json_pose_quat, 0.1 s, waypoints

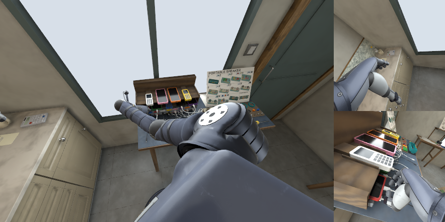R 565 -397 84, 19 -27 -94, -74 -67 4, 7, tips 17 31 106, 18 62 109, 7 45 63, -10 43 56, -22 42 52. L 608 60 520, 0 0 -100, -100 0 0, 96, tips 15 12 123, 21 -106 124, 4 -106 125, -13 -107 122, -28 -104 102. Base. Head -53 50. Camera 98 -62 757, 39 -51 -76, -79 -61 0
{"right": {"position": [0.565, -0.397, 0.084], "rotation": [0.086, 0.902, -0.399, 0.142], "gripper": 0.007, "thumb": [0.017, 0.031, 0.106], "index": [0.018, 0.062, 0.109], "middle": [0.007, 0.045, 0.063], "ring": [-0.010, 0.043, 0.056], "little": [-0.022, 0.042, 0.052]}, "left": {"position": [0.608, 0.060, 0.520], "rotation": [0.000, 0.707, -0.707, -0.001], "gripper": 0.096, "thumb": [0.015, 0.012, 0.123], "index": [0.021, -0.106, 0.124], "middle": [0.004, -0.106, 0.125], "ring": [-0.013, -0.107, 0.122], "little": [-0.028, -0.104, 0.102]}, "base": [0.000, 0.000, 0.000], "head": [-0.917, 0.868]}

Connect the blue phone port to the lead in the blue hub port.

{"right": {"position": [0.558, -0.390, 0.087], "rotation": [0.085, 0.904, -0.393, 0.144], "gripper": 0.009, "thumb": [0.017, 0.030, 0.106], "index": [0.017, 0.063, 0.108], "middle": [0.007, 0.044, 0.068], "ring": [-0.010, 0.041, 0.062], "little": [-0.021, 0.041, 0.055]}, "head": [-0.911, 0.867]}
